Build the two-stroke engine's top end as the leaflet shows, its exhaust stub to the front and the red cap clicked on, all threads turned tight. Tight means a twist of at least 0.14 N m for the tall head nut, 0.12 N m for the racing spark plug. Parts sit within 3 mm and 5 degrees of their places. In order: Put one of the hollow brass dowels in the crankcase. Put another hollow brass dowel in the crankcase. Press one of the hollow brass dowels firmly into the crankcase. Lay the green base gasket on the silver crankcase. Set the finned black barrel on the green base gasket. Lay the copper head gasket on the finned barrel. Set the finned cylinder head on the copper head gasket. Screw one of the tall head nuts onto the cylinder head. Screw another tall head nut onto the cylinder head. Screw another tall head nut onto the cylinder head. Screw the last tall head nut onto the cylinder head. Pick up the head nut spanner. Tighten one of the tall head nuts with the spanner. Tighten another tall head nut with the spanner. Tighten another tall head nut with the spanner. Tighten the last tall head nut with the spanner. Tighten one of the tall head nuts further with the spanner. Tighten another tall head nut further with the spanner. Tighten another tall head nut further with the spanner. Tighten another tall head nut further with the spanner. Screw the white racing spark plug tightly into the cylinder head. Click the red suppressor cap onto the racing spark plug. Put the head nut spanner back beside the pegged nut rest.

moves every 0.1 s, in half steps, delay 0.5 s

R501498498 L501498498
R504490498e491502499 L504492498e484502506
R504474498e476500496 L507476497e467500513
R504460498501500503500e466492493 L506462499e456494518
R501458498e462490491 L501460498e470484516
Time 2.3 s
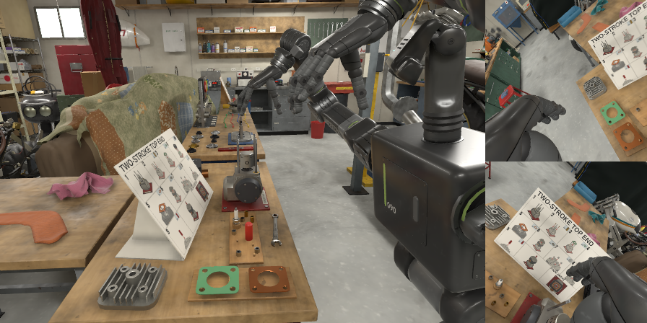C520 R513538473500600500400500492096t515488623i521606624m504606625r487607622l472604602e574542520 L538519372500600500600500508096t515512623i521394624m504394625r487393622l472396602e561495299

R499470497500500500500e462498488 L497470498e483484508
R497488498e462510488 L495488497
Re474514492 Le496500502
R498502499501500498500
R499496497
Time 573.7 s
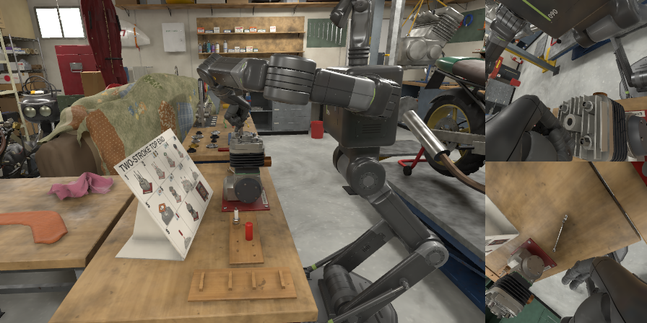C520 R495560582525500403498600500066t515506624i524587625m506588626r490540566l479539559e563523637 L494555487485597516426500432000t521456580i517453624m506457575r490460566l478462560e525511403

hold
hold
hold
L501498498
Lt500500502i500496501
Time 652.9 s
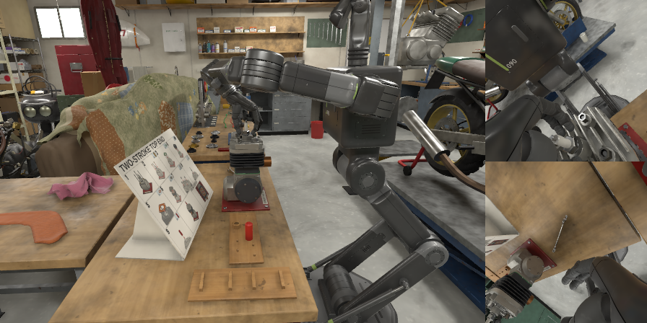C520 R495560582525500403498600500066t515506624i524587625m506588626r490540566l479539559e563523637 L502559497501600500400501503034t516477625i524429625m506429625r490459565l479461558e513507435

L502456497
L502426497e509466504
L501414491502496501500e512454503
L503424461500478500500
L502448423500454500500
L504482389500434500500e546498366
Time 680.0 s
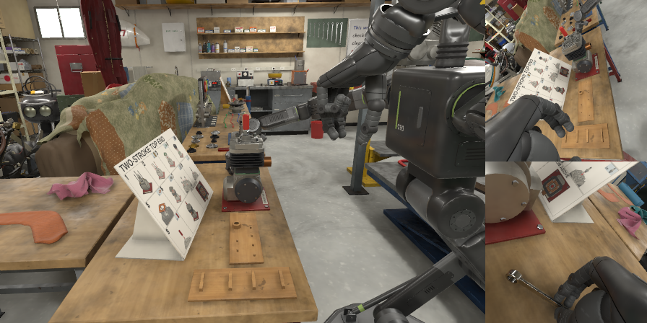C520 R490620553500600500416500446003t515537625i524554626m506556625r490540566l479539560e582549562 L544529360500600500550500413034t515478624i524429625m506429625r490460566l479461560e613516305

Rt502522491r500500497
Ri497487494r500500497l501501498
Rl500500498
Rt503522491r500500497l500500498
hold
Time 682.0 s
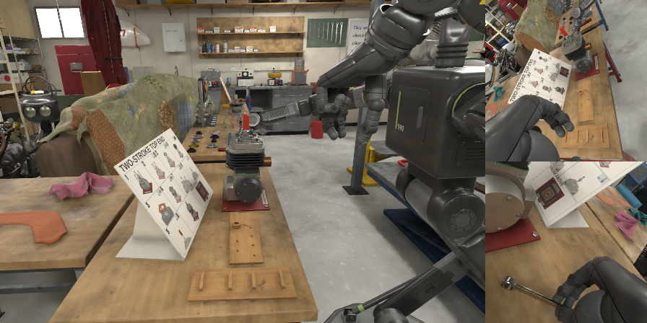C520 R490614553500600500416500446000t515539624i525551625m506554625r490542556l478541551e583546564 L544529360500600500550500413034t515478624i524429625m506429625r490460566l479461560e613516305

R589476469503460499500
R596488459504460498500
R598492453504462498500
R599496451505464496500
R600498450505464496500
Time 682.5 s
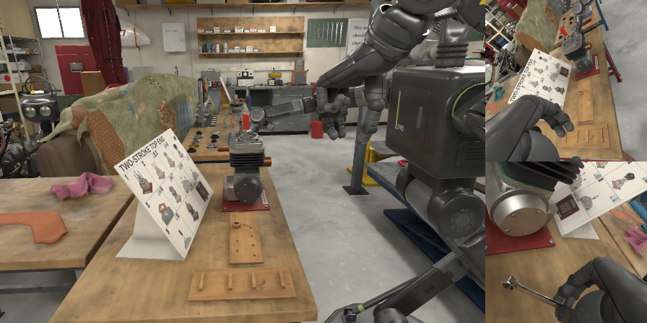C520 R499609552500600500427500432000t515539624i524552625m506554625r490543556l478541551e590543568 L544529360500600500549500413034t515478624i524429625m506429625r490460566l479461560e613516305

R595498446505462496500
R594498441505462496500
R583498436507460497500
R574498432508460498500
R557498427508460498500t505522491i496486493
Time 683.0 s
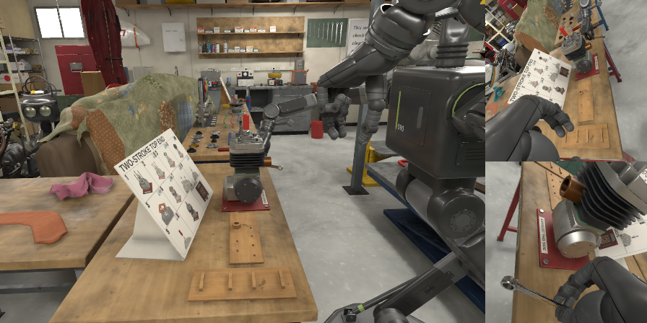C520 R521606543500600504452504413000t514539624i524552625m506554625r490543556l478541551e604538575 L544529360500600500550500413034t515478624i524429625m506429625r490460566l479461560e613516305

R548498423508460498500
R535500417509460501500e459508489
R526500416511460502500e448514484
R516498414512460503500e436516480
R514500413511460502500e429526473
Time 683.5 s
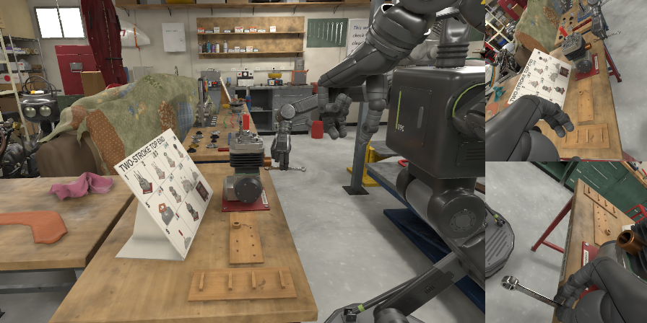C520 R542605529499599510482510402000t514539624i524552625m506554625r490543556l478541551e611535577 L544529360500600500550500413034t515478624i524429625m506429625r490460566l479461560e613516305

R512500411511460505500
R512500411511460505500
R508500414510462507500
R503500415510460507500
R496500417509460508500
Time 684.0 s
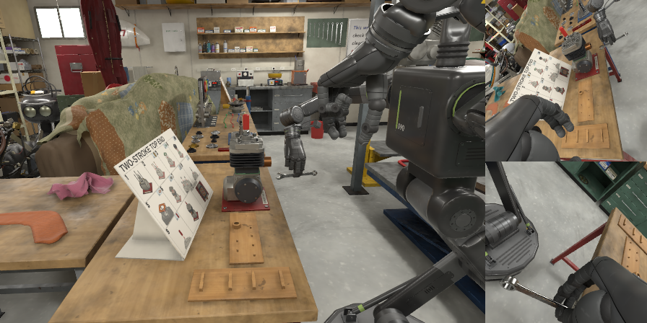C520 R550605510494598517514518403000t515539624i524551625m506554625r490543556l478541551e602538575 L544529360500600500550500413034t515478624i524429625m506429625r490460566l479461560e613516305

R488502419509460508500
R481504422508460510500
R473504423508460510500
R466504426507460512500e430502418
R457506429508460513500
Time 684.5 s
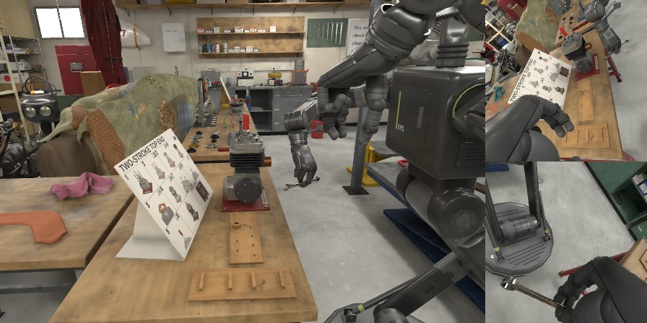C520 R552606490482596523543528414000t515539624i524551625m506554625r490543556l478541551e583544565 L544529360500600500550500413034t515478624i524429625m506429625r490460566l479461560e613516305

R450506432507460515500
R444508433505460513500t506522491i495485493
R441508433504460515500
R440508435503460514500
R442506436503460514500i500486494m499492496
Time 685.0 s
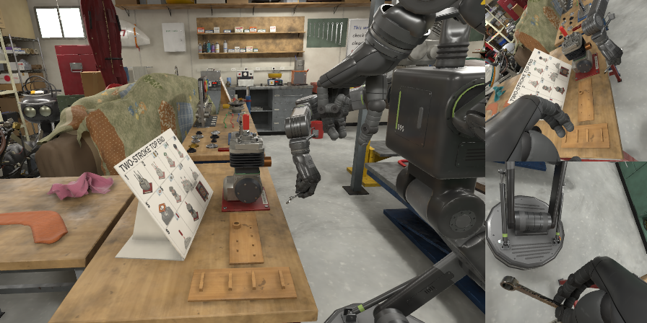C520 R546607471468592521566538435000t515539624i524551625m506554625r490543556l478541551e565548547 L544529360500600500550500413034t515478624i524429625m506429625r490460566l479461560e613516305

R443508439503462514500
R453516448501468513500
R464524463500476510500t503522491i498485493
R482534480
R495536494499494504500
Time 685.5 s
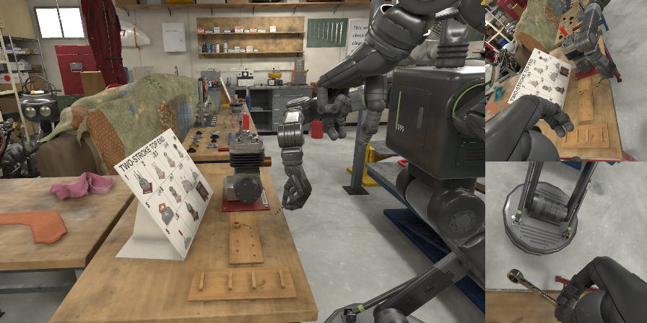C520 R532609454452587513578549461000t516539624i519553625m506552624r490543556l478541551e554548528 L544529360500600500550500413034t515478624i524429625m506429625r490460566l479461560e613516305

R502526501
Rt502521491m500494497
hold
hold
R501498503
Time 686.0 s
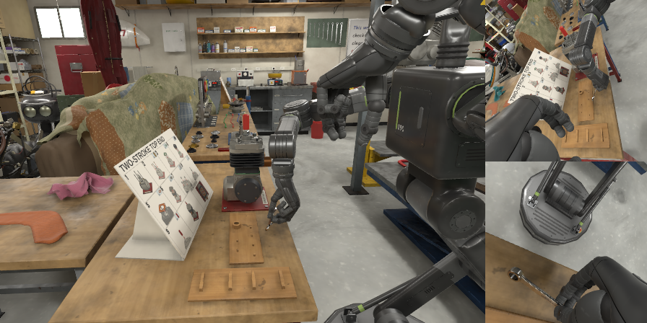C520 R521614442443582502581556481000t516539624i520553625m505552624r490543556l478541551e550549515 L544529360500600500550500413034t515478624i524429625m506429625r490460566l479461560e613516305

Rt501521491
R505504503505492503500
R509510504508484506500
R511512505509480508500
R508512506507484507500
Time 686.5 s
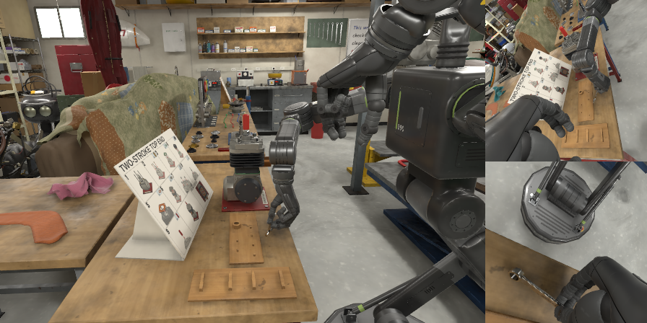C520 R521617442442582501580557481000t516539624i520553625m505552624r490543556l478541551e550551515 L544529360500600500549500413034t515478624i524429625m506429625r490460566l479461560e613516305

R505510503
R503510502503496502500t500521491
hold
hold
R502498501
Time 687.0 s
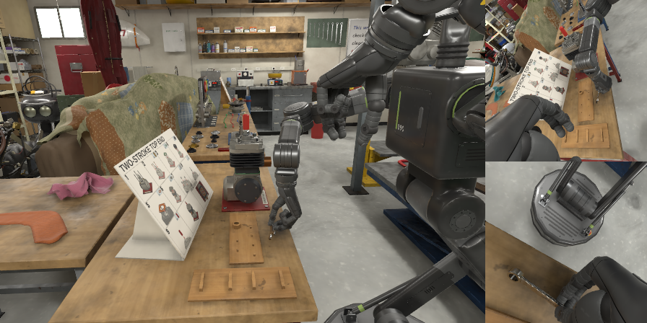C520 R522619442439580499579560492000t515539624i520553625m505553624r490543556l478541551e550551514 L544529360500600500550500413034t515478624i524429625m506429625r490460566l479461560e613516305

hold
hold
hold
hold
R503498502
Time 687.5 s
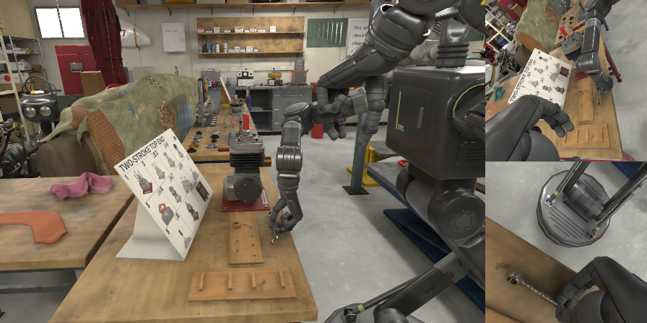C520 R522621443438579499579562495000t514539624i520552625m505553624r490543556l478541551e550552513 L544529360500600500550500413034t515478624i524429625m506429625r490460566l479461560e613516305

hold
Rt500521492
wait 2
Rt500511497i500492497m500497499
R503496502t501500500i500501500m500499500
Rt500499500m500501500
R506494502t500499500i499502500m500502500
R507492500t500499499m500502499
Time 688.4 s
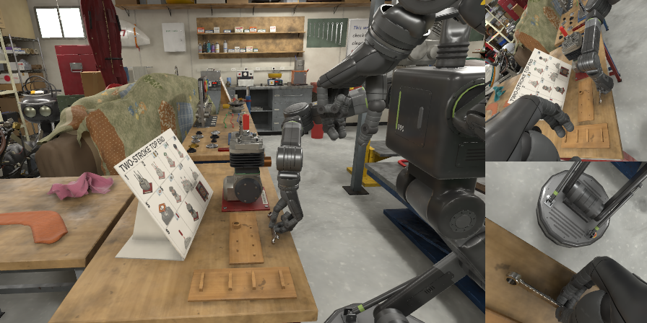C520 R523621443438579499579562495000t514539624i520552625m505553625r490543556l478541551e550552513 L544529360500600500550500413034t515478624i524429625m506429625r490460566l479461560e613516305

R509492501t500498500i499502500m500503500
R511494502t500494499i501508500m500507500r500500503l500500502e497492501
R513496502i503508500r500499504l500499503
R516496501t501496500i503506500m501505501r500497504l501498506
R517492500i503503500r500498505
